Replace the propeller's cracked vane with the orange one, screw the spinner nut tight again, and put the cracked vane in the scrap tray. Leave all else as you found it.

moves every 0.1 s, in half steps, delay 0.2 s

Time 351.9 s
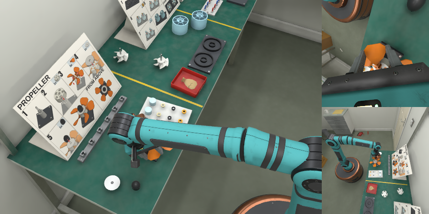C554 R502760383541591506411541483050

R502498498
hold
R502500500
R502500500
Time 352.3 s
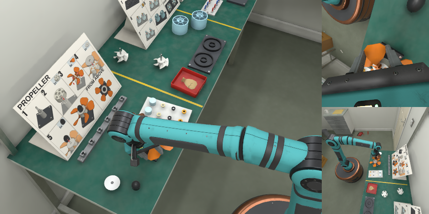C554 R502759383541591504411541482050

R502502500
hold
R502502500
hold
hold
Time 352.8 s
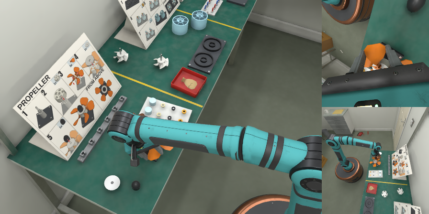C554 R502760383541591504411541482050

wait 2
R502498498
R502500498
R502502498
R502504498
R502504498
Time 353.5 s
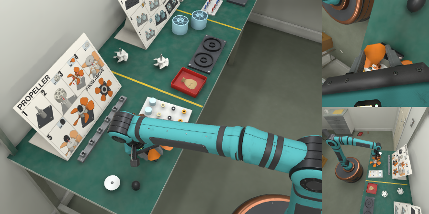C554 R502760383541591504411541482050

R502504498
R502504498
R500504498
R500506498
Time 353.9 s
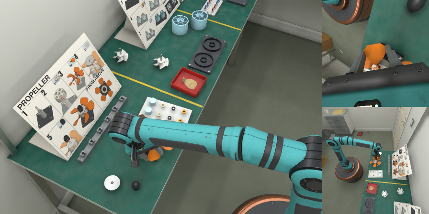C554 R502761383541591504411541482050

hold
R502506498
hold
R502504500
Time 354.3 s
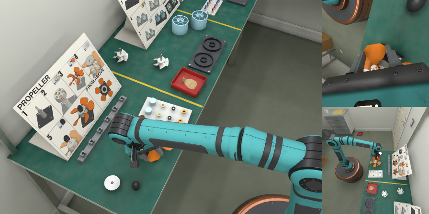C554 R502762383541591505411541483050

R502496500
hold
hold
hold
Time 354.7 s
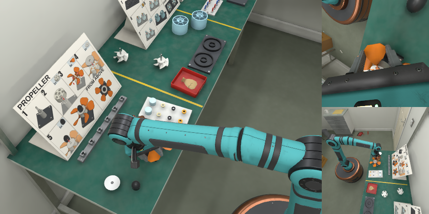C554 R502763383541591504411541482050

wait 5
R504500501
hold
R504502501
hold
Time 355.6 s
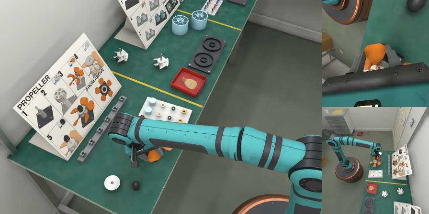C554 R502763383541591504411541482050

R502502500
hold
R502502500
hold
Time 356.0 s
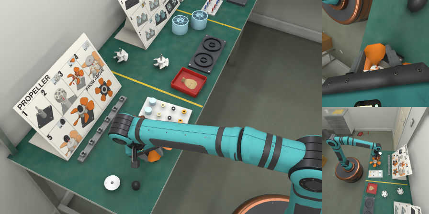C554 R502763383541591504411541482050

hold
hold
hold
hold
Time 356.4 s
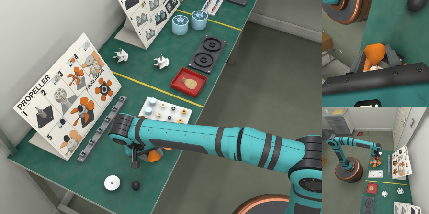C554 R502764383541591504411541482050

hold
hold
R502500498
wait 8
R500498500500500500515
R500498500500500500513
hold
R502498500
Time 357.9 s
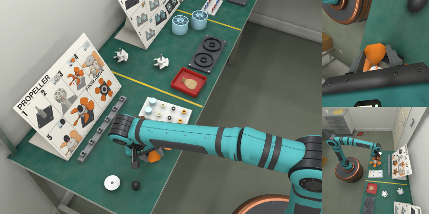C554 R502764383541591504411541483063

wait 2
R502496500
R500492498
R498488498
R494482497
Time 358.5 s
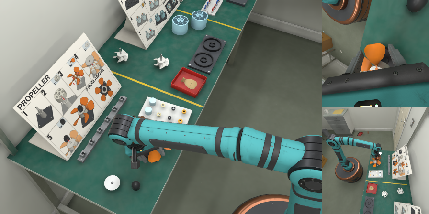C554 R502764383541591504411541483063

R492478498
R492476498
R492478498
hold
